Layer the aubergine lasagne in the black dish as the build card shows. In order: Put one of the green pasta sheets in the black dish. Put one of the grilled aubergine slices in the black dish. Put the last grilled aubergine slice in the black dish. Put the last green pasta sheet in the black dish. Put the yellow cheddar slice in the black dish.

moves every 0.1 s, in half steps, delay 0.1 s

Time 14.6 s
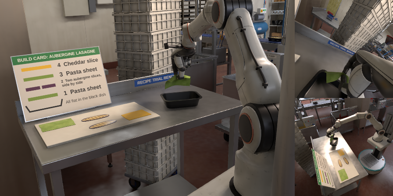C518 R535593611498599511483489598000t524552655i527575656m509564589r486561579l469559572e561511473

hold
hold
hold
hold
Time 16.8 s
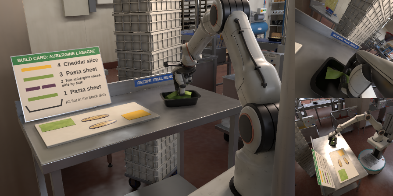C518 R536614608498599511487489599000t524552655i527575656m509564589r486561579l469559572e560513475

hold
hold
hold
hold
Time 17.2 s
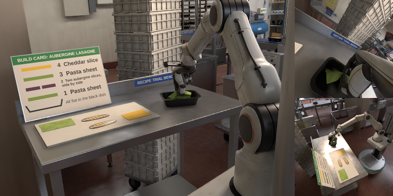C518 R536614608499599511487489599000t524552655i527575656m509564589r486561579l469559572e560513475

hold
hold
hold
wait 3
R501488510
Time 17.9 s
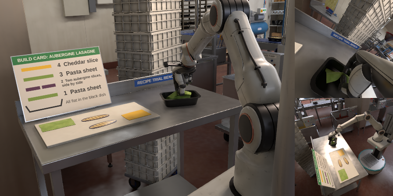C518 R536614608499599511487489599000t524552655i527575656m509564589r486561579l469559572e560513475

R502480520500502500500
R502478522
R502480516
R502492504
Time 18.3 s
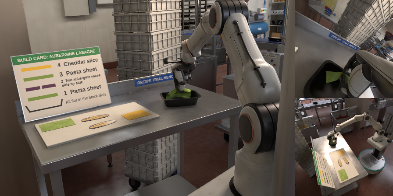C518 R536610613499599510488490599000t524552655i527575656m509564589r486561579l469559572e560515477

R501504494
R501512486494502499500
R502516480486502497500
R503518476477500496500
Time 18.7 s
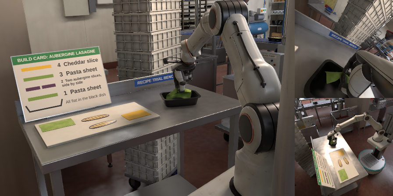C518 R536613610499600505489495599000t524552655i527575656m509564589r486561579l469559572e560516478

R505518471476500497500
R503514476480500498500
R502510480484500498500
R501502490
